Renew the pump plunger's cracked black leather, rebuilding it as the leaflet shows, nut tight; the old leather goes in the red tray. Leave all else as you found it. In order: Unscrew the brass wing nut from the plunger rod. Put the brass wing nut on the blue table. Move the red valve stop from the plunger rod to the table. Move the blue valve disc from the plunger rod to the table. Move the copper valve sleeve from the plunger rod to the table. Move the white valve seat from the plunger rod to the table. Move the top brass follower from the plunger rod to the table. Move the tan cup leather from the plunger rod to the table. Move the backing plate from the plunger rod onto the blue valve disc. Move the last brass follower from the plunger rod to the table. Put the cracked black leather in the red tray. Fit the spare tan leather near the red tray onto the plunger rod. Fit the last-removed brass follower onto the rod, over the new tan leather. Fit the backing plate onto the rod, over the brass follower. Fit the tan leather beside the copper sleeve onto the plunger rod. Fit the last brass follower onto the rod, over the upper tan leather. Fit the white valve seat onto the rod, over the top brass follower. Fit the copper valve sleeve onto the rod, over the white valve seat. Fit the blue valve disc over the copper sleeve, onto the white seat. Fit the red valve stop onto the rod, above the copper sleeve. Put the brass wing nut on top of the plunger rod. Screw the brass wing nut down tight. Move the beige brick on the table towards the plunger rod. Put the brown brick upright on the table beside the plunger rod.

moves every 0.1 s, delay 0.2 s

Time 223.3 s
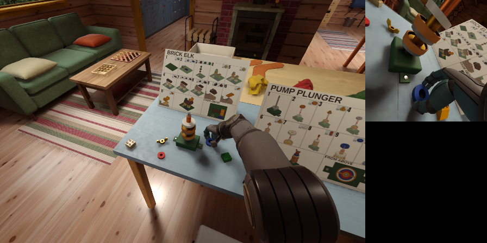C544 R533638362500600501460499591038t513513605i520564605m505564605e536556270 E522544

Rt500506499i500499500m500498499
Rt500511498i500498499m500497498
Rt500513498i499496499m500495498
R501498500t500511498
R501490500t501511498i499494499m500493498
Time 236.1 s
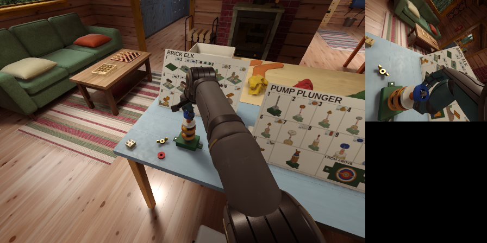C544 R507598361513599502465503594035t513513604i520561605m505561605e527555260 E522544

hold
hold
hold
R501505500
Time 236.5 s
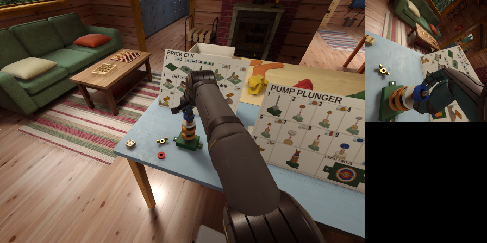C544 R507600361513599502465503594035t513513604i520561605m505561605e527555260 E522544

R501510500
R501514500
R501513500
R502509500
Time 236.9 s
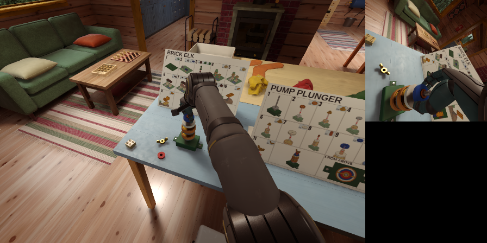C544 R507602361513599502465503594035t513513604i520561605m505561605e527555260 E522544

R502505500
hold
hold
R501500500
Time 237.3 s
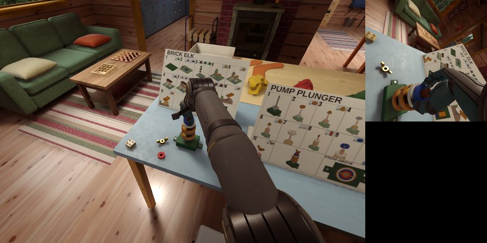C544 R507605361513599502465503594035t513513604i520561605m505561605e527555260 E522544

hold
Rt500504500i500498500m500498500
Rt500501500i500500501m500499500
Rt500499500i500501500m500501500
Rt500499500i500502500m500502500
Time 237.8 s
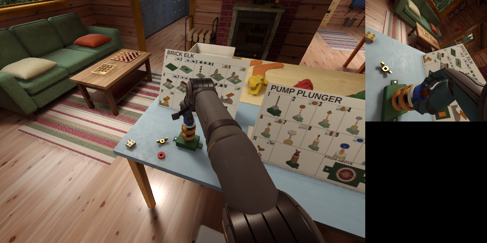C544 R507605361513599502465503594036t513513604i520561605m505561605e527555260 E522544

Rt500498500i500503500m500503500
Rt500497500i500504500m500503500
Rt500493500i500511500m500509500
Rt500495500i500512499
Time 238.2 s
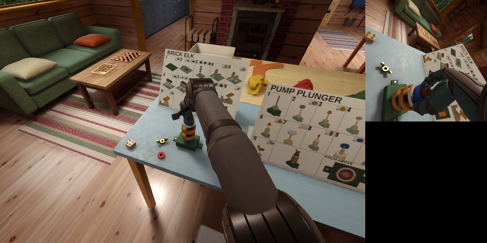C544 R507605361513599502465503594040t513511604i520563606m505564606e527555260 E522544

Rt500497500i500507500m500507500
Ri500501500
R501494500t500506500i500494500m500496500
R501483500500498500500i500495500
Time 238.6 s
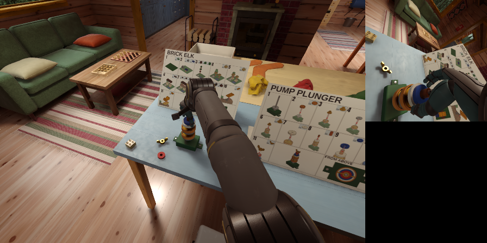C544 R507605361513599502465503594054t513506604i520574605m505572606e527555260 E522544

R495471496500495501500t500505500i500495500
R485461490499490503500t500504500i500498500m500498499
R472469482499486504500t500501500m500499500
R461492475498484504500
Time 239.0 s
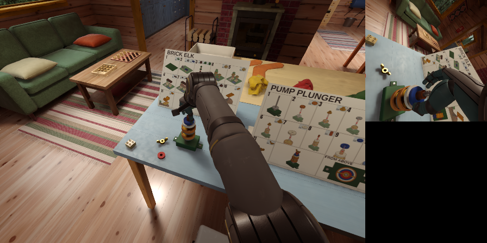C544 R506599361513599503462503593044t513511605i520568605m505568606e528555260 E522544

R455517471498483504500
R455536471498483504500
R459548474498483505500
R465556478498483505500e496501499
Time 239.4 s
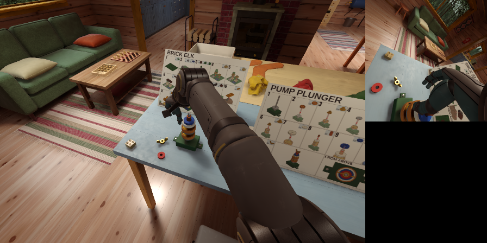C544 R492599352508600502444502583043t513512605i520567605m505567606e531553257 E522544

R474560483498484505500e492504504
R482561488498485504500
R491553493499487504500
R496541497499491503500
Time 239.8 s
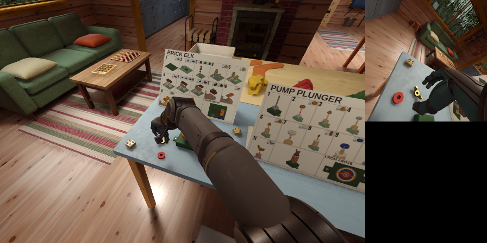C544 R482616346503600501431501572043t513512605i520567605m505567606e530553257 E522544

R500526499
hold
R501504500500499500500
R501500500
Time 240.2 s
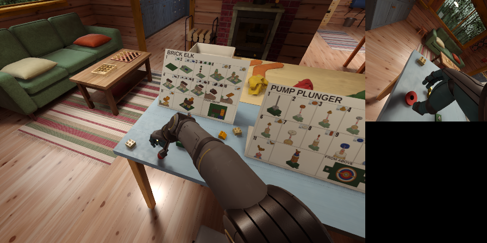C544 R480629344500600500424500565043t513512605i520567605m505567606e528555260 E522544

hold
hold
R501510499
R502520499
R502524499
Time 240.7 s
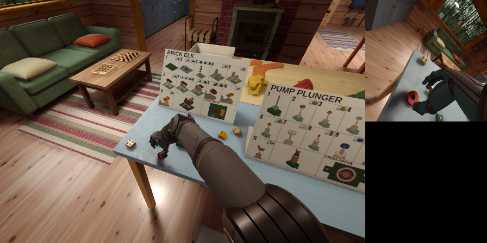C544 R480629344500600500424500565043t513512605i520567605m505567606e528555261 E522544

R501520499
R501513499
R501508500
hold
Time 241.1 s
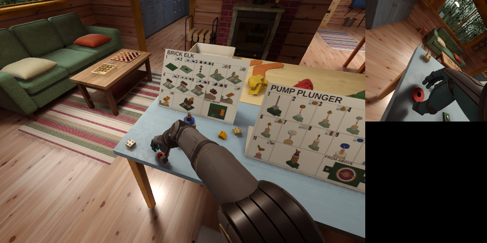C544 R480636344500600500424500565043t513512605i520567605m505567606e527556262 E522544

hold
hold
Rt500502500i500497500m500497500
Rt500505500i500495500m500495500
hold
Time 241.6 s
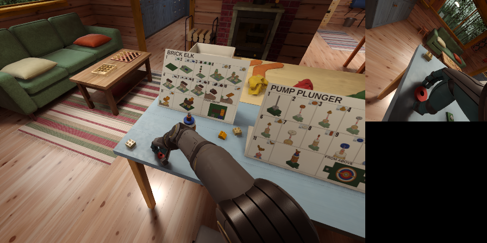C544 R480638344500600501424500565042t513512605i520567605m505567605e526557263 E522544

Rt500504500i500495500m500495500
Rt500504500i500495500m500495500
Rt500504500i500495500m500495500
Rt500505500i500495500m500495500
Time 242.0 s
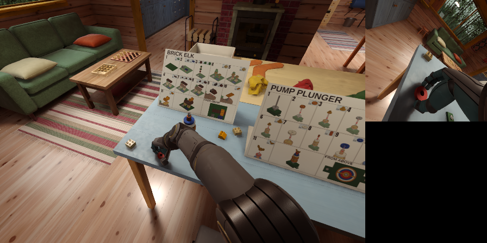C544 R480638344500600500424500565034t513515605i520562605m505563605e526557263 E522544

Rt500505500i500495500m500495500
Rt500506500i500495500m500495500
Rt500502500i500499500m500499500
Rt500507498i499498499m500498498
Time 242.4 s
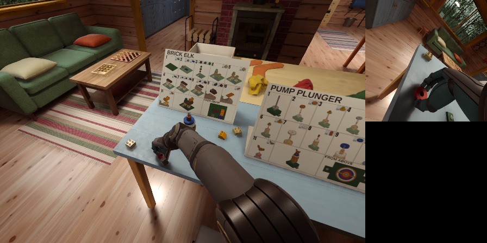C544 R480638344500600500424500565027t513517605i520557605m505557606e526557263 E522544

Rt501511497i499496498m500496498
R501499500t501513497i499495498m500495498
R501490500500501501500
R501479500500503501500i499494499
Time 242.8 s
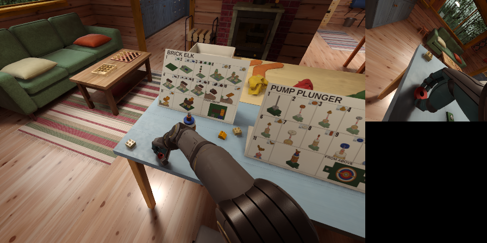C544 R480638344500600500424500565025t513519604i520556605m505556605e526557263 E522544

R504461502500506500500
R508447505500510500500
R514438508500513500500e510491483
R520436511500514500500e510493486
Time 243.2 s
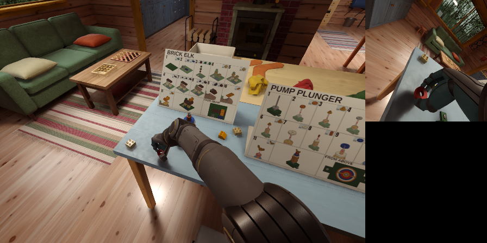C544 R481628344500600500427500569024t513519604i520556605m505556605e529555260 E522544

R526438515500514500500
R531441518500514500500
R534443520500515500500
R537445521500515500500
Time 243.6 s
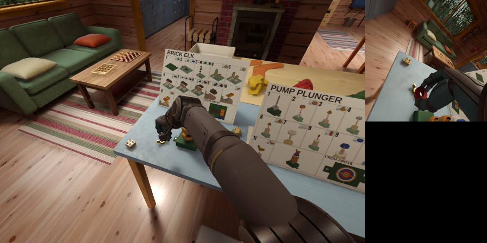C544 R487610348500600500438500578024t513519604i520556605m505556605e531553256 E522544

R538446522500515500500
R538450522500514500500
R535469521500513500500
R531491518500512500500
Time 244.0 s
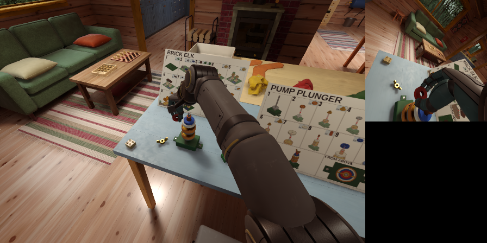C544 R498592355500600500452500588024t513519604i520556605m505556605e533553258 E522544

R521509513500509500500
R512515507500506500500
R505512502
R502507500
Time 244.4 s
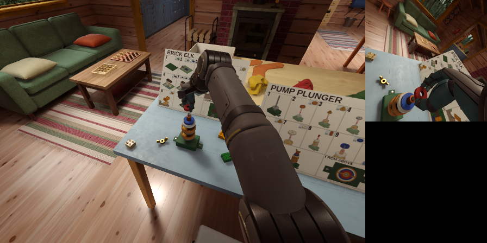C544 R507588361500600500463500593024t513519604i520556605m505556605e532554261 E522544

hold
hold
hold
R501500501
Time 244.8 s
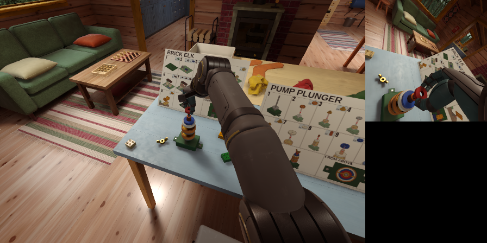C544 R508591361500600500465500594024t513519604i520556605m505556605e532554261 E522544

R501501503
R501502502e495502501
R501504501
R501505500
R501506500
R501506500
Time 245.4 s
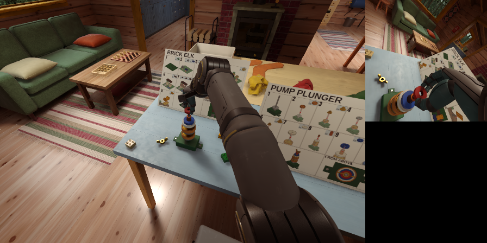C544 R508592362500600500465500594023t513520604i520556606m505555605e531554261 E522544

R501506500
R501506500
hold
hold
